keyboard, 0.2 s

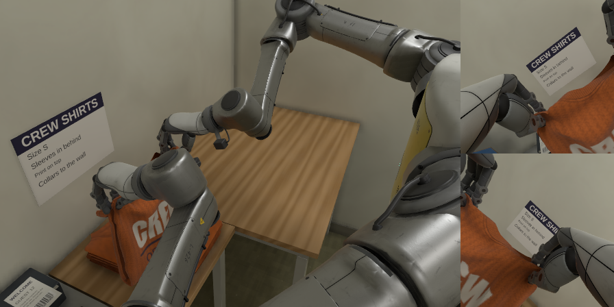R -153 497 727, -35 92 17, -90 -38 20, 7, tips 16 38 135, 26 61 137, 5 60 137, -12 55 131. L -244 498 546, -36 92 18, 82 40 -41, 0, tips 17 -43 134, 26 -59 137, 3 -56 136, -11 -51 131. Base. Camera 854, 0 56 83, 100 0 0

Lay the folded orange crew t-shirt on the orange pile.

R> d11 w7 x7 L> d12 w7
